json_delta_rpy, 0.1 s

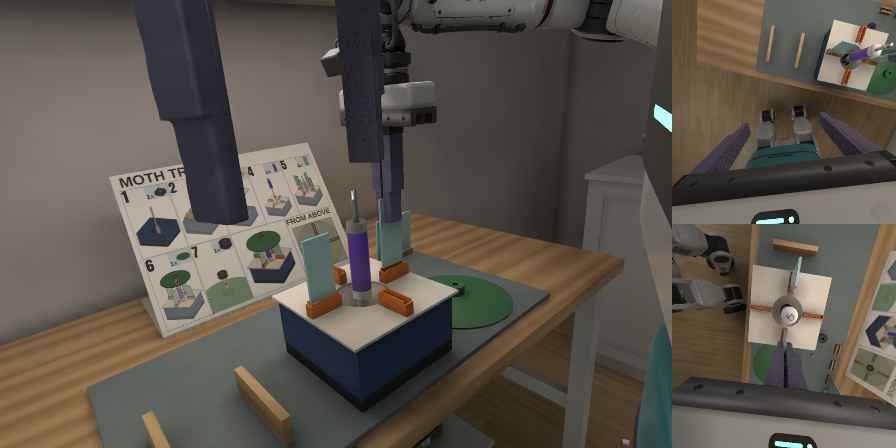R 398 -336 203, 1 1 -100, 94 -35 1, 3. L 303 -35 328, 0 0 -100, 0 -100 0, 128. Camera 169 149 364, 52 -80 -30, -85 -52 -10

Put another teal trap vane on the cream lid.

{"right": {"position": {"x": -0.1, "y": -0.3, "z": -2.3}, "grip": 0.00}}
